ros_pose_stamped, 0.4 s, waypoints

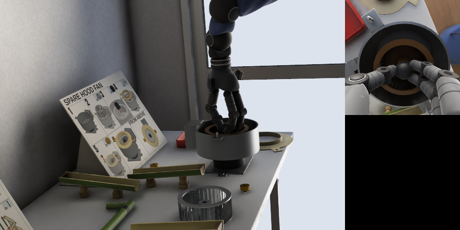R 731 -279 926, -1 0 -100, -92 40 1, 24, tips 0 -23 175, 15 25 178, -15 22 177. Base. Camera 38 1237 1412, 48 -84 -26, -87 -48 -9
pose: {position: {x: 0.7309, y: -0.2789, z: 0.9261}, orientation: {x: 0.549, y: -0.836, z: -0.003, w: 0.002}}
gripper: {position: 0.0236}
thumb: {thumb_x: 0.0000, thumb_y: -0.0229, thumb_z: 0.1751}
index: {index_x: 0.0152, index_y: 0.0245, index_z: 0.1776}
middle: {middle_x: -0.0152, middle_y: 0.0217, middle_z: 0.1770}
base: {forward: 0.0000, left: 0.0000, turn_left: 0.000}

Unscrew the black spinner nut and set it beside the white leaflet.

pose: {position: {x: 0.7304, y: -0.2791, z: 0.9275}, orientation: {x: 0.830, y: -0.557, z: -0.002, w: 0.001}}
gripper: {position: 0.0091}
thumb: {thumb_x: 0.0000, thumb_y: -0.0034, thumb_z: 0.1672}
index: {index_x: 0.0152, index_y: 0.0066, index_z: 0.1716}
middle: {middle_x: -0.0152, middle_y: 0.0078, middle_z: 0.1721}
base: {forward: 0.0000, left: -0.0001, turn_left: 0.000}
